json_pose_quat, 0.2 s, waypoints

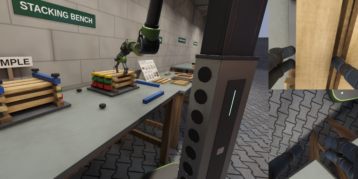R 295 -476 257, 0 0 -100, 9 100 0, 34, tips 0 -26 146, 12 25 147, -12 25 147. L 602 205 156, 2 2 -100, 88 47 3, 56, tips 0 37 145, 12 -36 146, -12 -36 147. Base. Camera -494 616 354, 86 -42 -28, -43 -90 4
{"right": {"position": [0.295, -0.476, 0.257], "rotation": [0.001, 0.043, 0.999, 0.002], "gripper": 0.034, "thumb": [0.000, -0.026, 0.146], "index": [0.012, 0.025, 0.147], "middle": [-0.012, 0.025, 0.147]}, "left": {"position": [0.602, 0.205, 0.156], "rotation": [0.006, 0.515, 0.857, 0.013], "gripper": 0.056, "thumb": [0.000, 0.037, 0.145], "index": [0.012, -0.036, 0.146], "middle": [-0.012, -0.036, 0.147]}, "base": [0.000, 0.000, 0.000]}

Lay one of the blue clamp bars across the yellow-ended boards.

{"right": {"position": [0.294, -0.476, 0.257], "thumb": [0.000, -0.027, 0.146], "middle": [-0.012, 0.025, 0.146]}, "left": {"position": [0.604, 0.206, 0.160], "rotation": [0.033, 0.514, 0.855, 0.063], "thumb": [0.000, 0.036, 0.145], "index": [0.012, -0.036, 0.147]}}
